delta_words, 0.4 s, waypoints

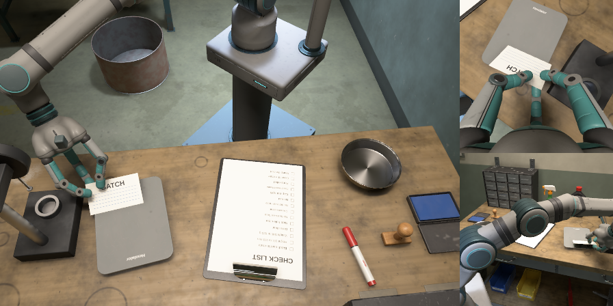R -338 739 402, 39 79 -48, -92 31 -25, 20, tips 0 -19 179, 17 9 179, -18 10 179. Camera 1695, -1 83 56, 100 1 0

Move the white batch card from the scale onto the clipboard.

R up 5 close 16t500508500i492495500m508496500
